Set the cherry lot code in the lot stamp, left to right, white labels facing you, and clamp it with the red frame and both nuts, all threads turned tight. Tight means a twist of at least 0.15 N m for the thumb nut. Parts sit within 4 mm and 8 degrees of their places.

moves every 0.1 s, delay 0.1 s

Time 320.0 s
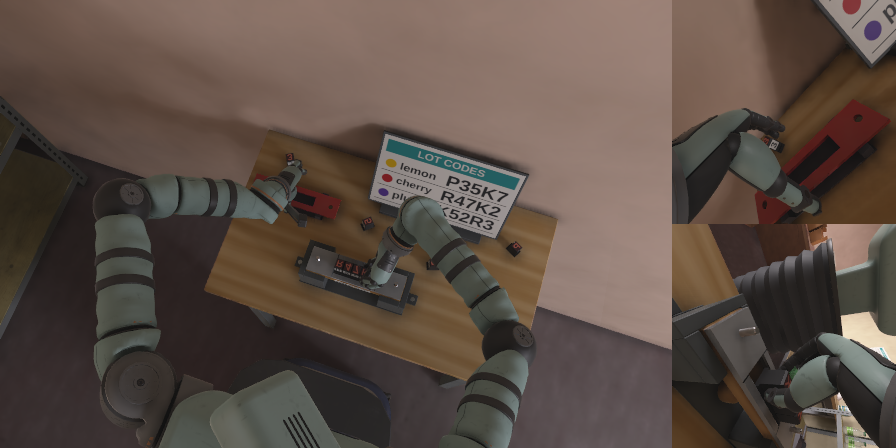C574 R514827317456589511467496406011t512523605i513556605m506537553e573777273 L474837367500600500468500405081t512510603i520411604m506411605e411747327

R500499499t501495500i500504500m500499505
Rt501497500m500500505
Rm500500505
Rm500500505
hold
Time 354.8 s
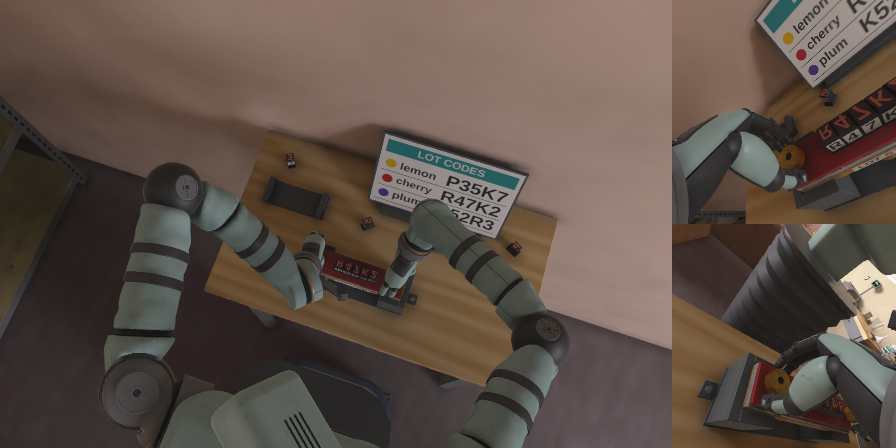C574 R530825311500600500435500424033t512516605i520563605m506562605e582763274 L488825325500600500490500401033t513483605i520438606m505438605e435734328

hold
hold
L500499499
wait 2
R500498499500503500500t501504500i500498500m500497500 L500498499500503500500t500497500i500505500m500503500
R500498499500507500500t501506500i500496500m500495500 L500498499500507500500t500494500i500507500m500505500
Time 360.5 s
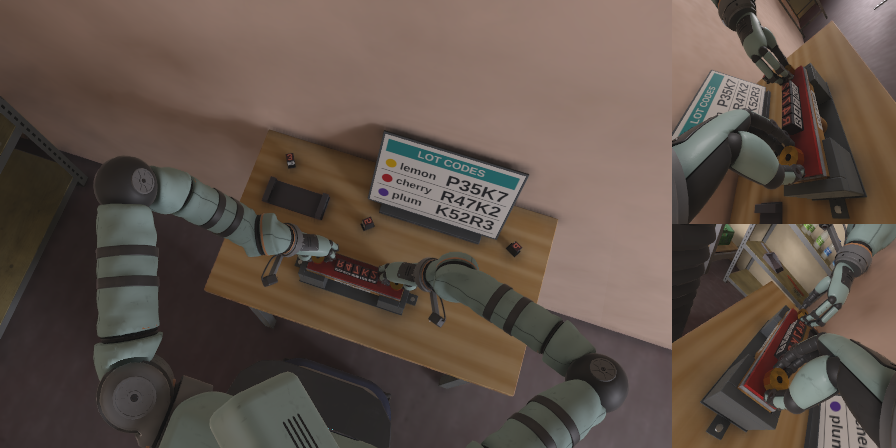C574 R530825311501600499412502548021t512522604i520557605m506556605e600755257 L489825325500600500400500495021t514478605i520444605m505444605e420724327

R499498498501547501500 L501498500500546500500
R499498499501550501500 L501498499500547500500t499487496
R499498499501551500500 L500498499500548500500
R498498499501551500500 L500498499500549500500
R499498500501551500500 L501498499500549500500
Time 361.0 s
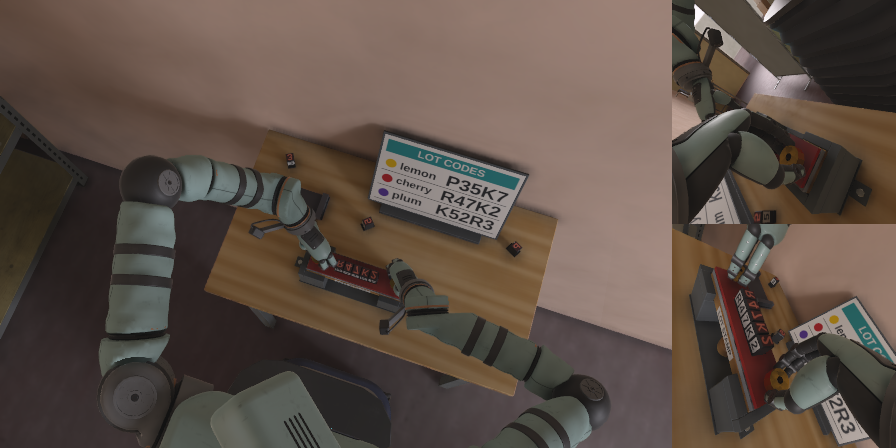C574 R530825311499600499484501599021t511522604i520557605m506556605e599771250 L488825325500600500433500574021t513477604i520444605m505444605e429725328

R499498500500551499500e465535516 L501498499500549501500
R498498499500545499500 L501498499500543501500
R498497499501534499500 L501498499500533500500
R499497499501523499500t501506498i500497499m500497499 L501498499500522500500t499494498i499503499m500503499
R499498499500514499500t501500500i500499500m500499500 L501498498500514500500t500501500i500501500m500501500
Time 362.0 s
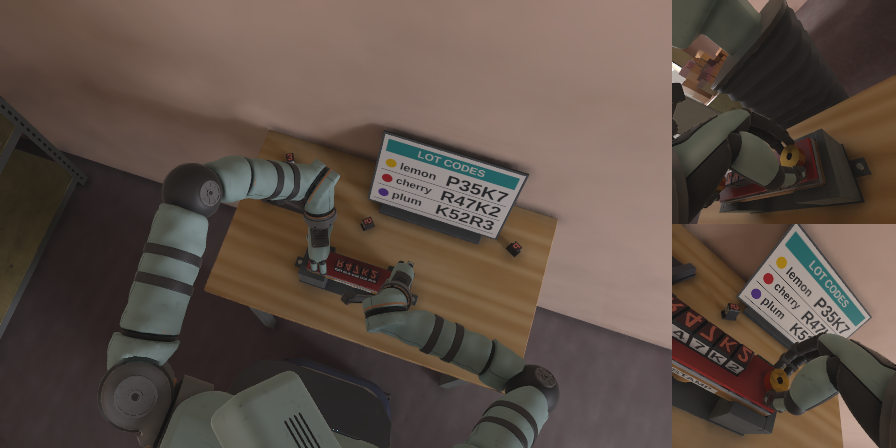C574 R530825311499600500542500591027t511520604i520559605m506559605e584787255 L489825325500600500482500598027t514480604i520441605m505441605e444730327

R499498499501449500500t501497500i500501500 L499498499500449500500t500503500
R500498499501449500500i500501500e528462490 L499498499500449500500
R500498499500448501500m500501500 L500498499500449499500t499501500
R500499499499449501500 L500499499500450499500m501500500
R500499500500452501500 L499499499500452499500
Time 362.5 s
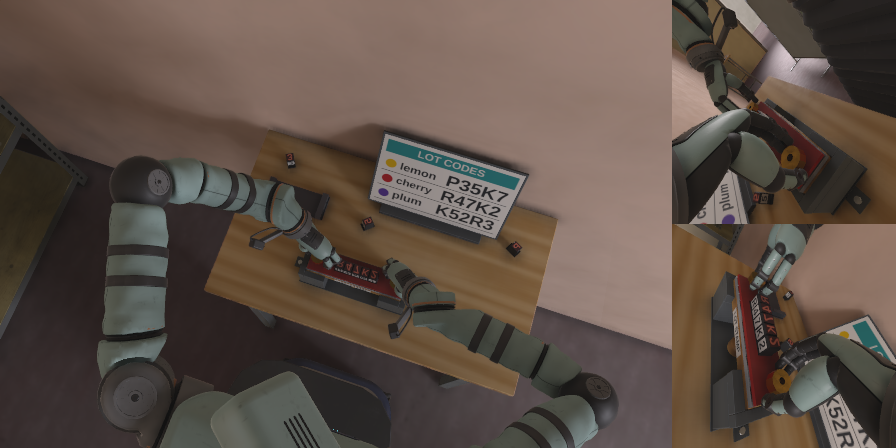C574 R530825311501600500449501586032t512517604i520562605m506562605e601767250 L489825325499600500409500541032t513483604i520439605m505438605e425725328

R501498501500454501500 L499499500501454500500
R501498501500454500500e493484518 L499498500501454500500
R500497501500454500500 L499498499501454500500
R499497500500451501500 L499499499501452500500i500499500
R498498499500449501500 L500499499501450500500
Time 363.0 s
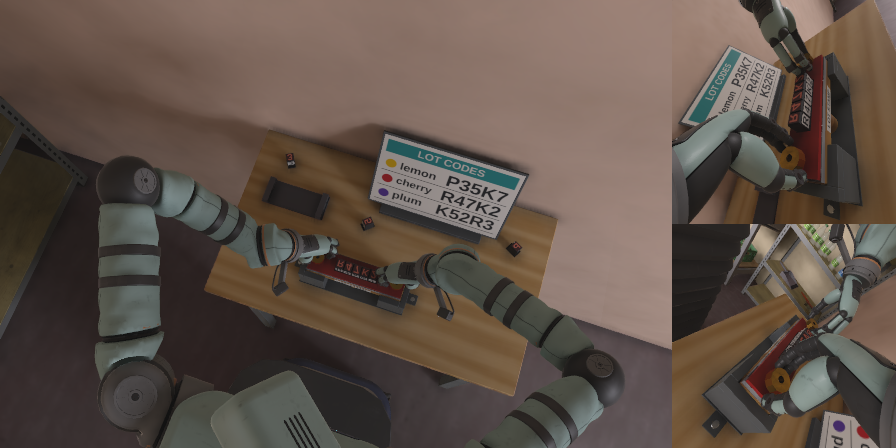C574 R530825312501600500401501515033t512517604i520562605m506562605e599756258 L489825325500600499411499454033t513483604i520439605m506438605e421724327

R498498499500449501500 L500499499501450500500e521521503
R499498499500450500500 L500499500501452500500e529515502
R499499499500456499500 L500499499501457500500
R499500499500465499500 L501499499501465500500
R500498499500480499500 L501498499501481500500
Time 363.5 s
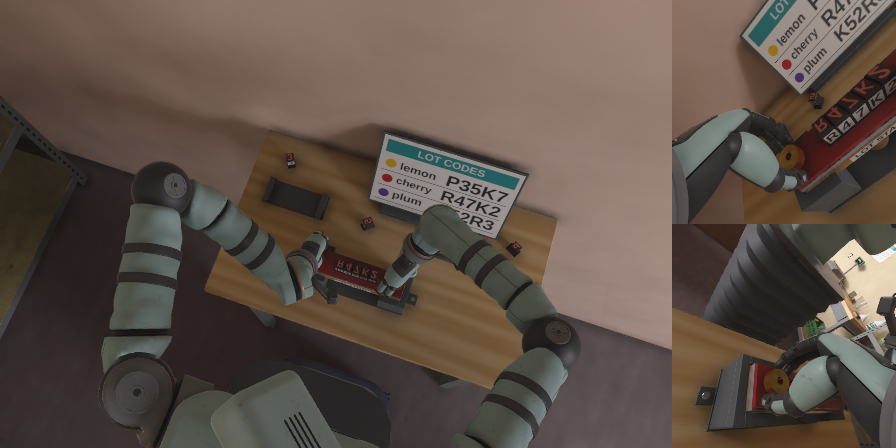C574 R530825312499600500427499432033t512517604i520562605m506562605e586760272 L488825325500600499479499402033t513483604i520438605m506438605e431734329

L501498499501494500500
hold
L500499499
hold
Rt501501500 Lt500499500m500501500
R499499499500502500500t501505500i500496500m500495500 L500499499500502500500t500495500i500505500m500505500
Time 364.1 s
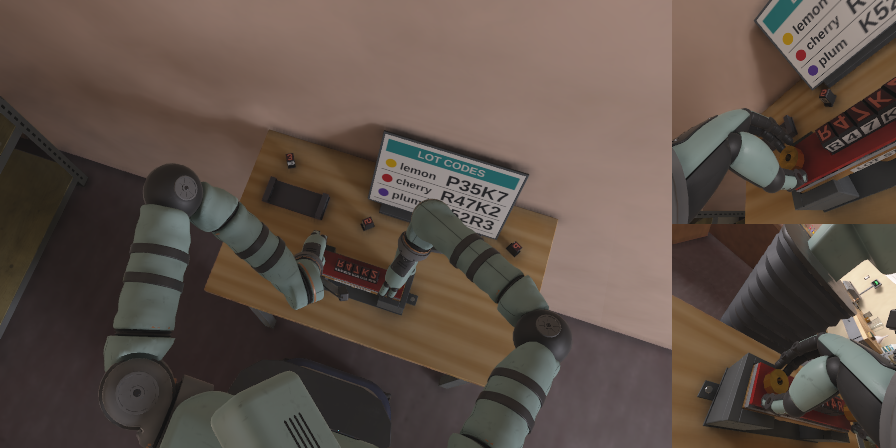C574 R530825311500600500435500424033t512517604i520562605m506562605e582760275 L489825325500600500490500401033t513483604i520438605m506438605e435735328

R499499499500505500500 L500499499500505500500
R500499498500511500500t500505500i500496500 L499498499500511500500t500495500i500505500m500505500e494496500
R500499498500519500500t500499500i500496500m500495500 L499498499500519500500t500501500i500505500m500505500
R500498499500530500500i500496500m499500500 L500498499500530500500t500501500i500505500m500501500
R499498499500542500500i500495500e525498477 L500499499500542500500i500505500e470491500
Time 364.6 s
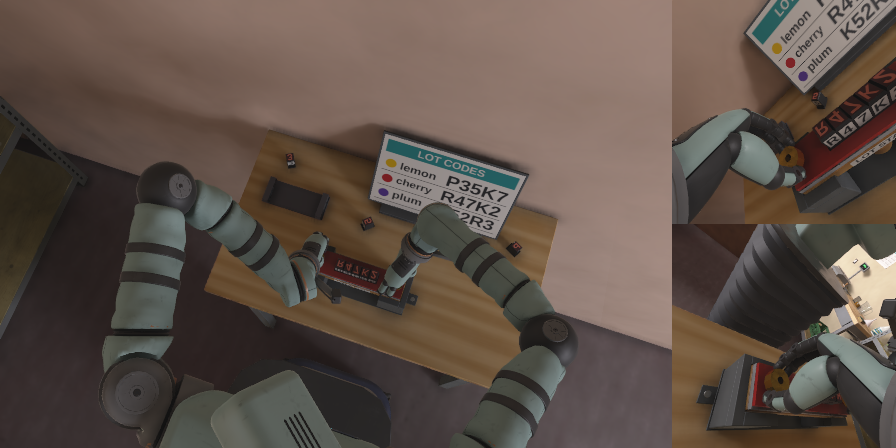C574 R530825311500600500422500437025t513520605i520558605m506558605e585760272 L489825325500600500473500404024t513480605i520443605m506443606e431733329

R500499499500548500500t500501500i500499500m500499500 L499499499500548500500t499499500i500501500m500501500
R500499499501550500500t500506499i499499499m500497499 L499498499500550500500t500493499i499501499m500504499e479483496
R500499500501549500500t501511498i499497499m500494499 L499499499500549500500t500488498i499503499m500506498
R501499500500547500500t501513497i499495499m500493498 L499499500499547500500t501486496i499506498m499507497
R500499499500545501500i499494499e511491489 L499499500499545500500t500488497
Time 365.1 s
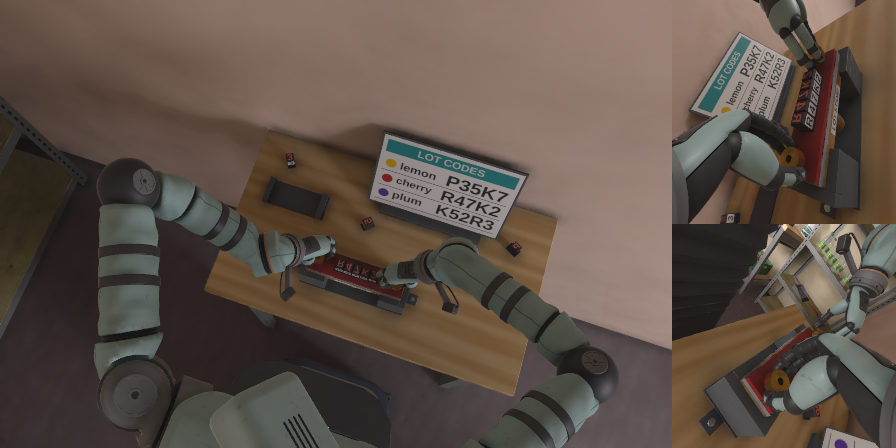C574 R530825311501600500402501519023t513521604i520556605m505556605e598756259 L489825325499600501409500459023t513480605i520445605m506444606e420726328

R499498498500543501500t500510497e508515483 L499498500499545499500t500487497i499507499m499507498
R499498498500544501500i499494498 L500498500499545500500t500488497i499507498
R500499499501547500500 L500498500500547500500m500507498
R500498500501550500500t501510498 L500498500500549500500
R500498500500551500500 L500498500500549500500
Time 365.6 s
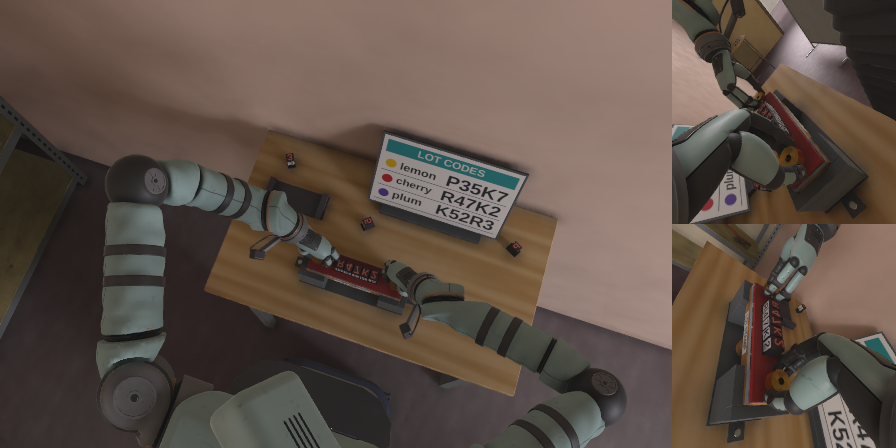C574 R530825311500600499450500586021t512522604i520555605m505556606e601764251 L489825325500600500410500543021t514479604i520446605m505445605e425724327

R500498500500551499500 L500498501500550501500
R500498500500551499500 L500499500500550501500
R500498499500548499500e465533516 L501498500500547500500
R499498499500538498500 L501498500500538500500t498488497
R499498499500527498500t501507498i499496499m500496498 L501498500501528500500t499492498i499505499m500505498
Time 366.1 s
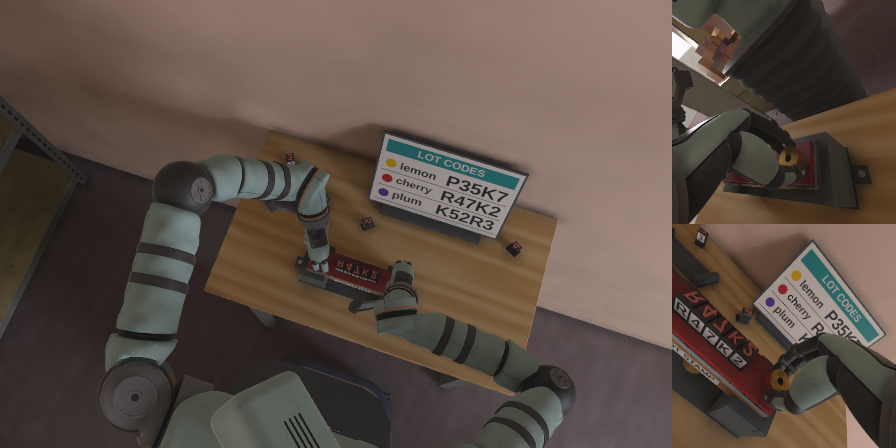C574 R530825311498600500541501591021t513522604i520555605m506556605e588783255 L488825325500600500481500598021t514479604i520445605m505445606e442729327

R499498499500517499500t500502500i500499500m500499500 L501498499501517500500t500498500i500502500m500502500
Rt500499500i500501500m500501500 L501498499500507500500t500501500i500499500m500499500
R500498499500494499500t500499500i500502500m500501500 L501498500500494500500t500501500i500499500m500499500
R500498499500481499500t500498500i500502500m500502500 L501499499501481500500t500502500i500498500m500498500
R499499499500465500500t500498500i500503500m500503500 L500499499501465500500t500503500i500498500m500498500
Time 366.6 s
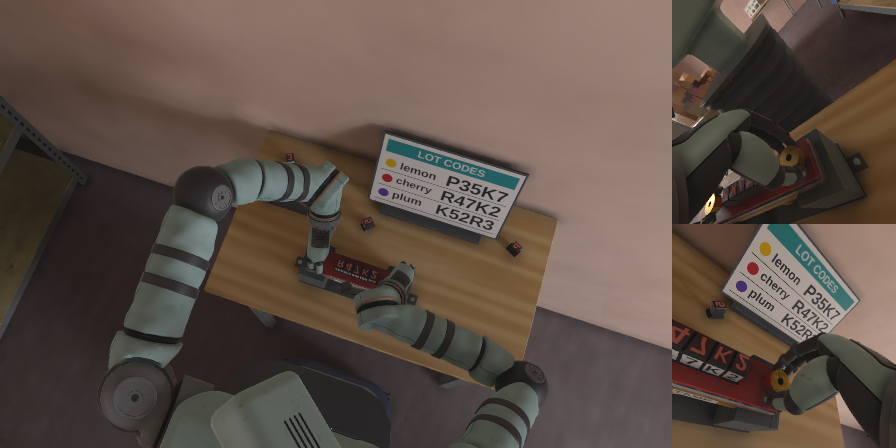C574 R530825311500600500558500581025t513519604i520557605m506557606e583787256 L489825325500600500501500600025t514480605i521443606m505442606e445730326

R499499499500453500500t500496500i500504500m500504500 L500499499500453500500t500505500i500495500m500495500
R500498499500448500500t500497500m500504500e537460487 L499499499500449500500t499503500
R500498499500447500500t500499500 L499498499500448499500t499501500i499497500m500497499
R500498498500447500500i500501500 L499498499500448499500
R500498498500448501500i500501500 L499499499500450499500
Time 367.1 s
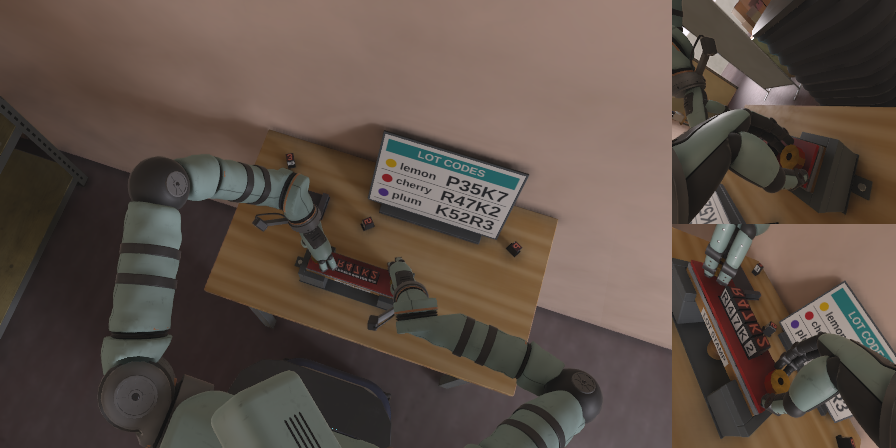C574 R530826311501600500473501596032t512516604i520561605m506562606e600767251 L489825325499600500423499563033t514484605i520438606m505438606e427725328

R500498499500452501500 L499499499500453499500t499500500
R500498500500456501500e498456522 L499499499500457500500
R501498502500459501500e493469522 L499499500500459500500
R501498503500460500500e492497513 L499498500501459500500
R499498500500458500500 L500499499501458500500
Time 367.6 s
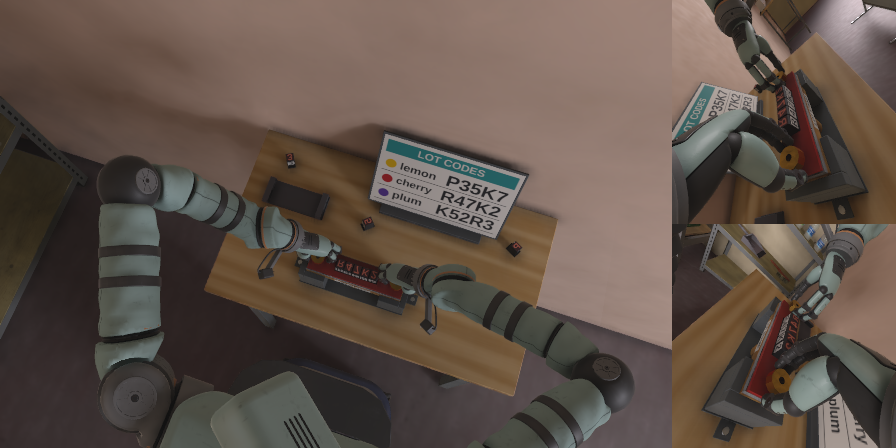C574 R530826311501600500413500549033t512517604i520562605m506562606e601751257 L489825325500600499400499490033t513484605i520438606m505438605e421723327

R499498498500453501500 L500499499501455500500
R499498499500449501500 L500499499501451500500e509520504
R498498499500448500500 L500499499501449500500e523520503
R499498499500449500500 L499499500501450500500
R499498499500455499500 L500498500501456500500e531511500
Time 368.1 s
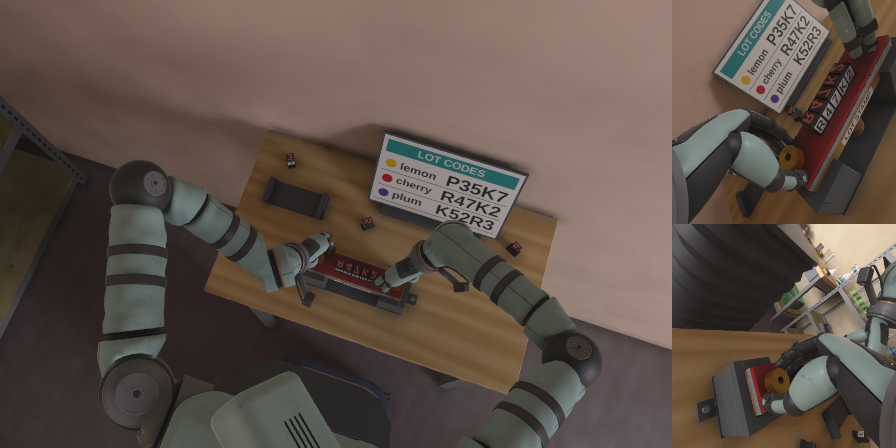C574 R530825311499600501412499453033t512517604i520562605m506562606e587759270 L489825325500600499454499411033t513484605i520438606m505438605e428734329

R499500499500465499500t500504500i500497500m500496499 L500499499501466500500t500496500i500505500m500503500
R500499499t500505500i500495500m500494499 Lt500494500i500506500m500505500
R500498499500501499500t500505500m500494500 L501498499501501501500i500507500
R500498498500514499500t500504500i500495500m500495500 L501498499501515501500t500495500i500507500m500505500
R500499498500525499500t500499500i499500500m500495500 L500499499501525500500t500501500i500502499m500505500e482498501
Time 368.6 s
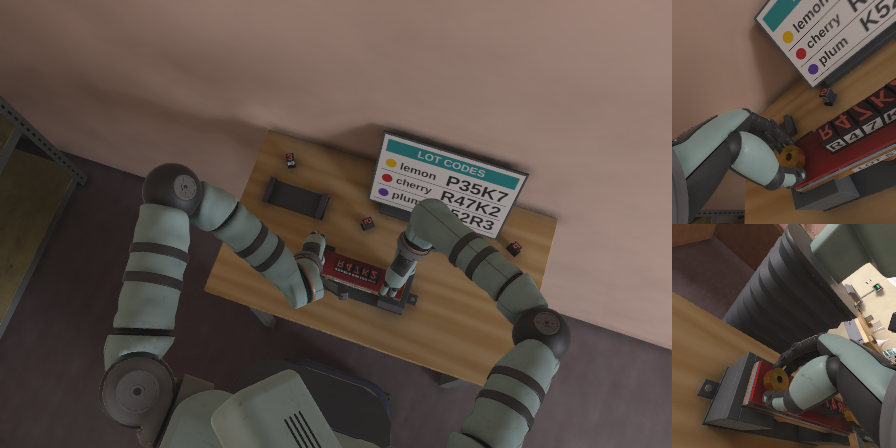C574 R530825312499600500435499424025t512521604i520558605m506558605e582759275 L488825325500600499489499401025t513480605i520443606m505442605e434735329

R500499499500537500500t501502500i500499500m500499500e523498480 L499499499500537499500m500505500
R500499499500547500500t501507499i499498500m500498499 L500499499499546500500t500498499i500503499m501500500
R500499499500551500500t502512497i499495499m500496498 L500499499500550500500t500491498i500506499m500500499e474483498
R500499499500551500500t502513497i499494499m499495498 L500498499500551499500t501487497i499508499m500502499
R500499499500550500500t502514496i500493498m499494498 L499498499500550500500t501484496i499508498m500505498
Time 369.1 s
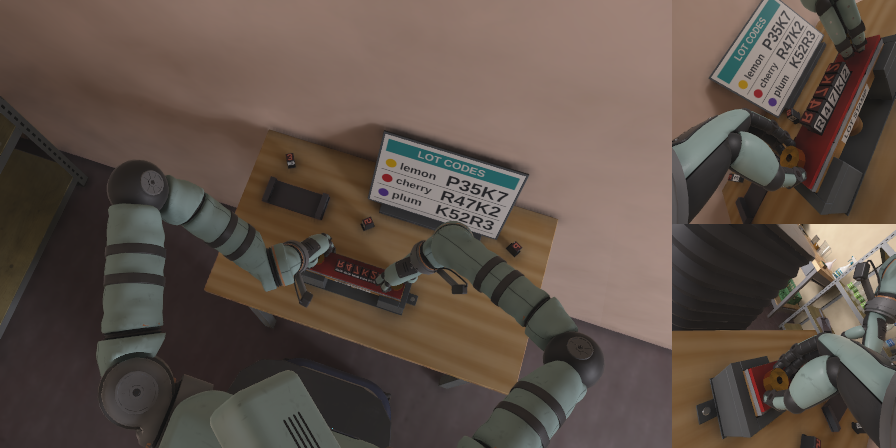C574 R530825312501600500401501486022t512521605i520557606m506556605e595757264 L489825325499600500426500432023t513481605i520445605m505445605e421730328

R500499499501547500500 L499498500500547500500
R499499497500544501500e509493488 L499498500499545500500t501486497i498508498
R498498497500541502500t501512497i499493498m500494498e508524479 L499498500499543500500
R498498498500543501500 L500498500500543500500
R499499498501548500500 L500498499500546500500
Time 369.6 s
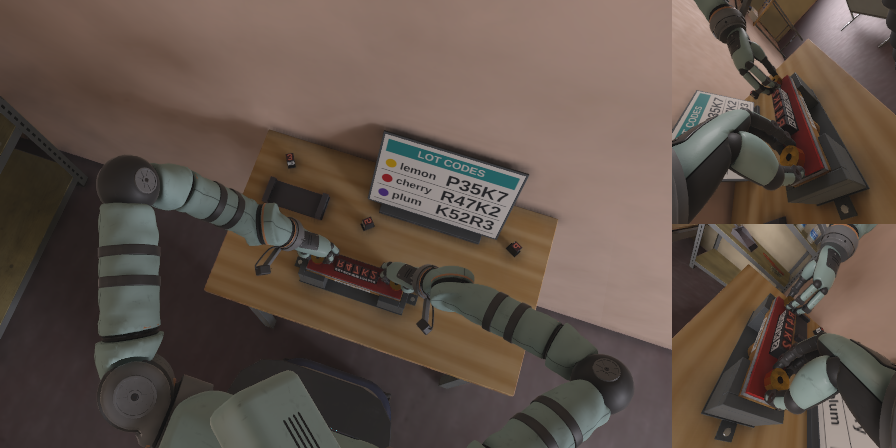C574 R530826311500600499431501572021t511522604i520556605m505556605e602760253 L489825325500600500402500522021t513479605i520445606m506445605e423724327

R499498499501551500500 L499498499500550500500
R499498499501552500500 L499498500500551500500
R499498499501552499500t504513497 L500498500500551501500
R499498499500552499500 L500498500500551501500
R499498499500546499500 L500498499500546500500
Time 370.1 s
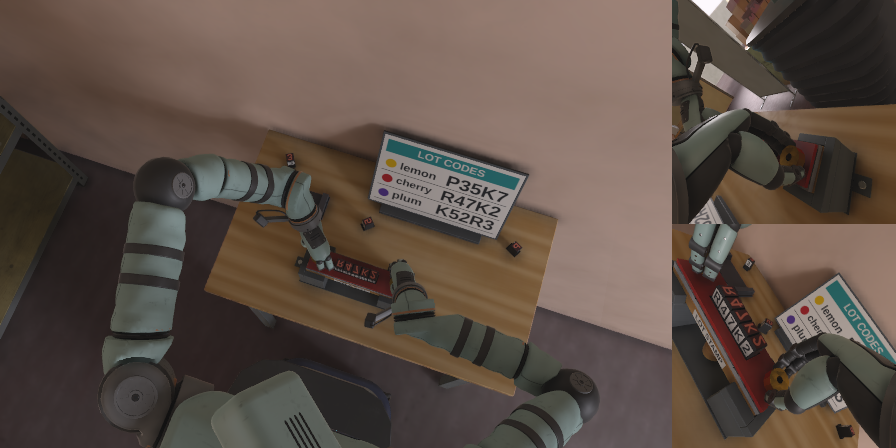C574 R530826311499600500520500598021t512522604i520556605m505555605e590780254 L489825325500600500460500592021t513479605i520445606m506445605e440728327

R499498499500536499500 L500498499500536500500
R498498499500525499500t501507498i499496499m500497499 L500498499501525500500t501493499i499505499m500503499
R498498499500515499500t500501500i500499500m500499500 L500498500501515500500t500499500i500501500m500501500
R499498499500503499500t500499500i500501500m500501500 L500498500500504500500t500501500i500499500m500499500
R499498499500490499500t500499500i500502500m500502500 L500498499500490500500t500501500i500498500m500498500
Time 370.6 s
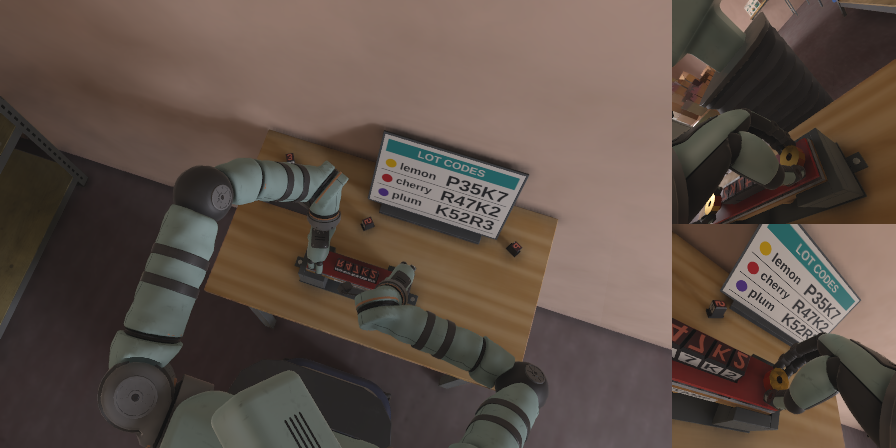C574 R530826311499600500565500576022t512521604i520557605m505556605e580790256 L489825325500600500509500600022t513479605i520444606m506444605e448730325

R499498499500475499500t500498500i500502500m500502500 L500499499501475500500t500502500i500498500m500498500
R499499499500460500500t500498500i500503500m500503500e535467493 L500499499501461500500t500503500i499498500m500497500
R499499499500451500500t500496500i500504500m500505500 L499499499500452500500t500505500i499493499m500495500
R499498499500448500500i500503500 L499498499500448500500t500503500i500495499
R500498499500447500500 L499498499500447499500i500497499
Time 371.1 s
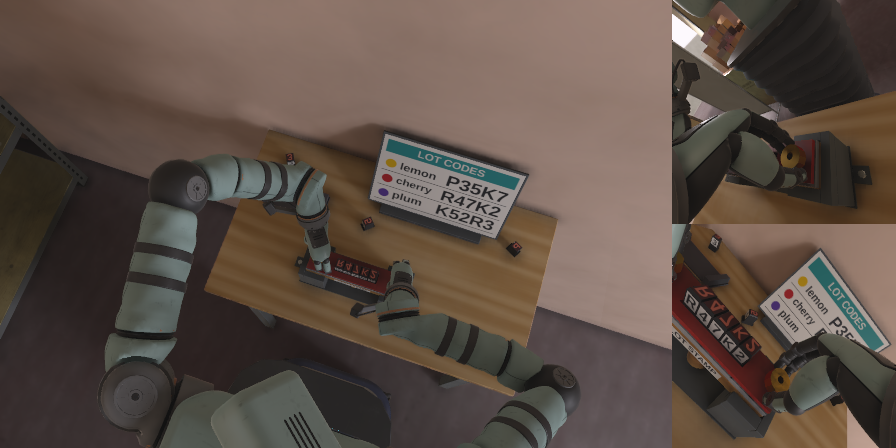C574 R530826311500600500516500599029t512519605i520561605m505560605e593778254 L489825326499600500457499590030t513483605i520440606m506440605e437728328

R500498498500447501500 L499498499500448499500
R500498499500449501500 L499499499500450499500
R500498500500454501500e504456517 L499499499500454499500t500499500
R501498500500457501500 L499499500500457500500
R502498502500459500500 L499499500500459500500
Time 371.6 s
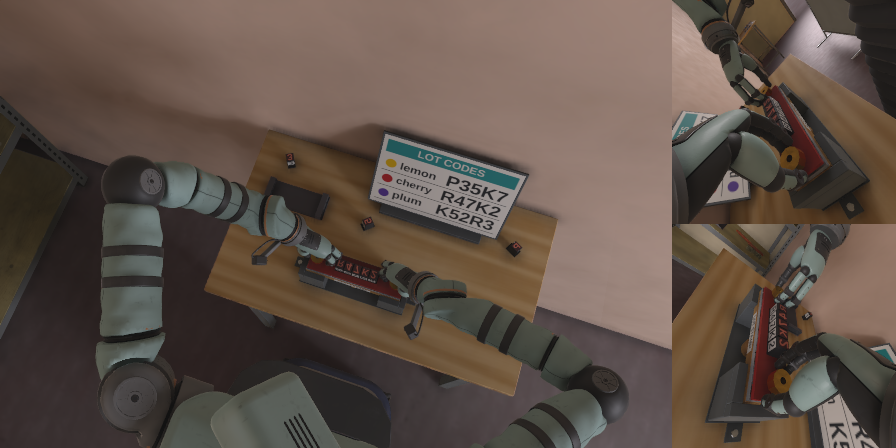C574 R530826311501600500428500570033t512516605i520562605m505562605e602757254 L489825325500600500401500516034t513484605i520437605m506438605e422724327

R500498502500460500500e491503512 L499499499501459500500
R498498499500457501500 L499499499501457500500
R499498498500452501500 L500498499501453500500
R499499499500449500500 L500499500501450500500e514520504
R499499499500448500500 L500499500501449500500
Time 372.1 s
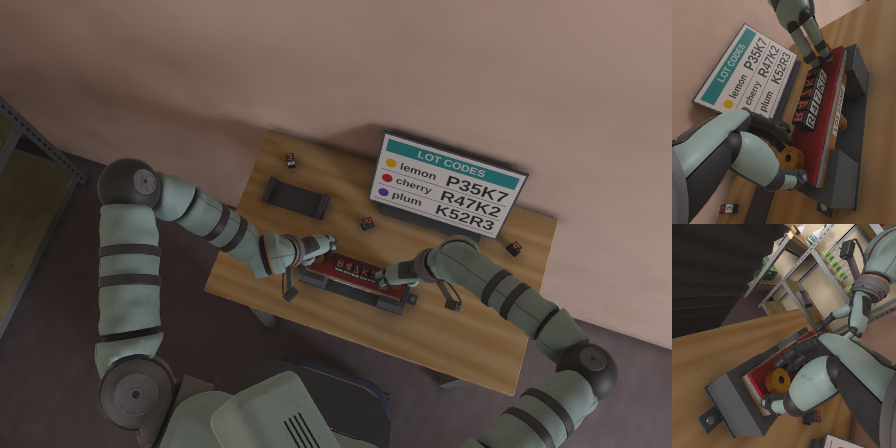C574 R530826311500600501400500495033t512516605i520562605m505562605e596757262 L489825325500600499422499437033t513483605i520437605m506438605e420729328

R499499499500450500500 L500499500501452500500e532515501
R499498500500456499500 L500498499502458500500
R499498499500469499500 L501498499502469501500
R499499498500485499500 L501499498501485501500
hold
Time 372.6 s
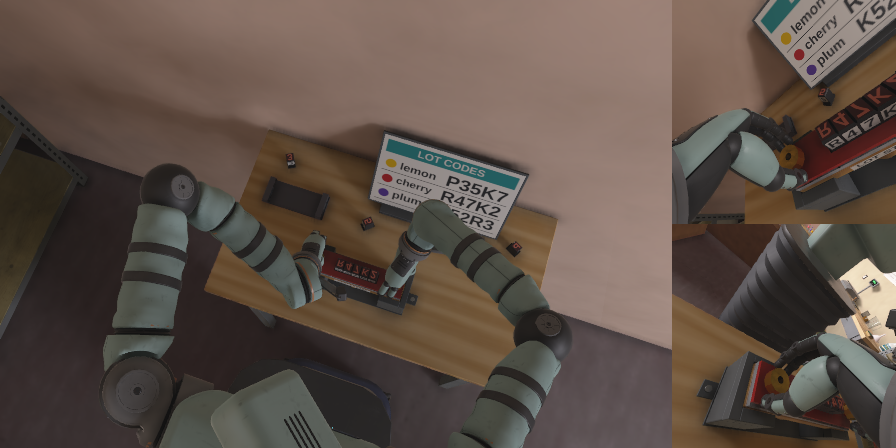C574 R530826312499600500439499421033t512516605i520562605m505562605e581759276 L489825325500600500495500400033t513483605i520437605m506438605e435736328

hold
L500499500500500500500
R500498499500502499500t501506500i500495500m500495500 L500499500500501500500t500494500i500505500m500505500
R500498499500504500500 L499499499500504500500
R500499499500510500500t500506500i500494500m500495500 L499499499500510500500t500494500i500505500m500505500
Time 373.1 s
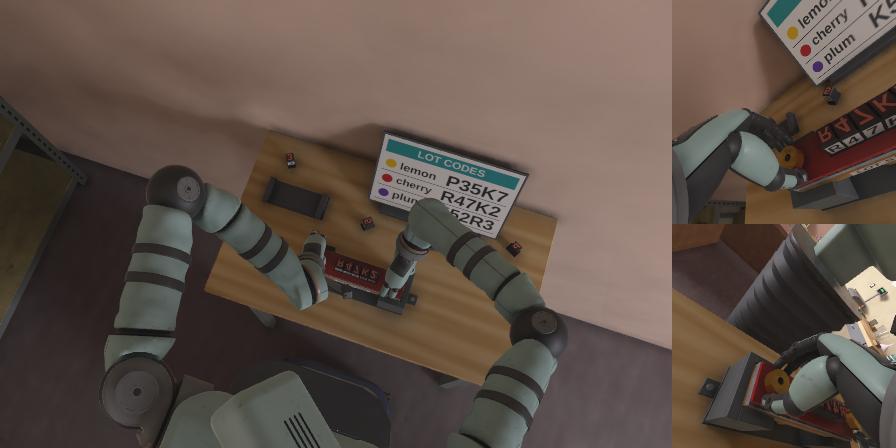C574 R530826311500600500439500421032t512517605i520562605m505562605e581759276 L489825325499600500495500400032t513482605i520438605m506438605e436736328

R499499499500518500500t500503500i500494500m500494500e511498492 L500498499500518500500t500499500i500505500m500505500e486497501
R499499498500528500500t500500499i499494500m500494500 L500498499500528499500i500505500m500501500
R500499499500540500500t501505499i499498499m500498499 L499499500500540499500i500505500e471491500
R500499499500548500500t502510498i499498499m500498498 L499499499500548500500t499496499i500501500m500502499
R501499499500551500500t502516496i499496498m500496497 L499499499500551500500t499491498i500502499m500504499
